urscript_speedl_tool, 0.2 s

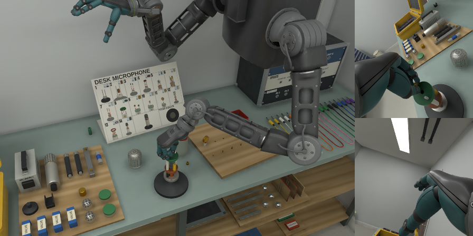R -251 380 926, -57 57 -59, -59 -79 -19, 96, tips 15 -12 123, 21 106 124, 4 106 125, -13 107 122. L -20 826 826, 1 100 -1, 92 0 38, 3, tips 15 -37 124, 24 -57 125, 6 -52 124, -10 -41 59. Base. Camera 1009, 1 62 78, 100 -2 0

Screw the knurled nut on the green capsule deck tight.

speedl(in_tool([0.000, 0.000, 0.000, 0.00, 0.00, 0.00]), a=5) # right
rq_move(0) # right
set_thumb([0.000, 0.000, 0.000]) # right
set_index([0.000, 0.000, 0.000]) # right
set_middle([0.000, 0.000, 0.000]) # right
set_ring([0.000, 0.000, 0.000]) # right
speedl(in_tool([0.004, 0.001, 0.002, -0.02, -0.02, 1.98]), a=5) # left
rq_move(255) # left
set_thumb([0.002, -0.004, -0.005]) # left
set_index([0.000, 0.008, -0.002]) # left
set_middle([0.000, 0.000, 0.000]) # left
set_ring([0.000, -0.003, -0.007]) # left
set_base([0.000, 0.000, 0.00])
